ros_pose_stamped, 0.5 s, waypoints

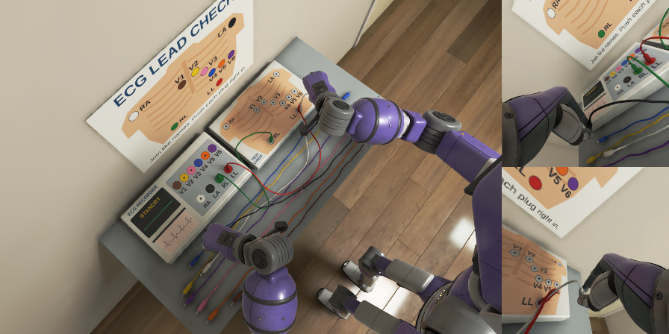R 600 -254 140, 10 -37 -92, 86 -43 26, 0, tips 14 37 124, 16 58 126, 7 45 63, -10 43 56. L 516 258 153, 7 31 -95, -98 -17 -12, 1, tips 14 -35 125, 16 -56 126, 7 -45 63, -10 -43 56. Base. Camera 401 243 1054, 20 -21 -96, -75 -66 -1
right_pose: {position: {x: 0.6004, y: -0.2542, z: 0.1399}, orientation: {x: 0.843, y: 0.500, z: -0.054, w: 0.189}}
right_gripper: {position: 0.0000}
right_thumb: {thumb_x: 0.0145, thumb_y: 0.0365, thumb_z: 0.1245}
right_index: {index_x: 0.0159, index_y: 0.0579, index_z: 0.1256}
right_middle: {middle_x: 0.0067, middle_y: 0.0450, middle_z: 0.0628}
right_ring: {ring_x: -0.0102, ring_y: 0.0431, ring_z: 0.0562}
left_pose: {position: {x: 0.5157, y: 0.2578, z: 0.1528}, orientation: {x: -0.761, y: 0.628, z: 0.074, w: 0.143}}
left_gripper: {position: 0.0009}
left_thumb: {thumb_x: 0.0141, thumb_y: -0.0347, thumb_z: 0.1246}
left_index: {index_x: 0.0159, index_y: -0.0562, index_z: 0.1258}
left_middle: {middle_x: 0.0066, middle_y: -0.0450, middle_z: 0.0627}
left_ring: {ring_x: -0.0100, ring_y: -0.0428, ring_z: 0.0562}
base: {forward: 0.0000, left: 0.0000, turn_left: 0.000}

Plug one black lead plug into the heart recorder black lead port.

right_pose: {position: {x: 0.6552, y: -0.1801, z: 0.1499}, orientation: {x: 0.901, y: 0.416, z: 0.076, w: 0.098}}
right_thumb: {thumb_x: 0.0175, thumb_y: 0.0605, thumb_z: 0.1151}
right_index: {index_x: 0.0201, index_y: 0.0345, index_z: 0.1152}
right_middle: {middle_x: 0.0066, middle_y: 0.0442, middle_z: 0.0637}
right_ring: {ring_x: -0.0102, ring_y: 0.0428, ring_z: 0.0567}
left_pose: {position: {x: 0.5626, y: 0.2191, z: 0.1628}, orientation: {x: -0.791, y: 0.609, z: -0.045, w: 0.032}}
left_gripper: {position: 0.0000}
left_thumb: {thumb_x: 0.0151, thumb_y: -0.0477, thumb_z: 0.1206}
left_index: {index_x: 0.0179, index_y: -0.0437, index_z: 0.1213}
left_middle: {middle_x: 0.0066, middle_y: -0.0450, middle_z: 0.0626}
left_ring: {ring_x: -0.0099, ring_y: -0.0418, ring_z: 0.0572}
base: {forward: -0.0007, left: 0.0004, turn_left: 0.001}
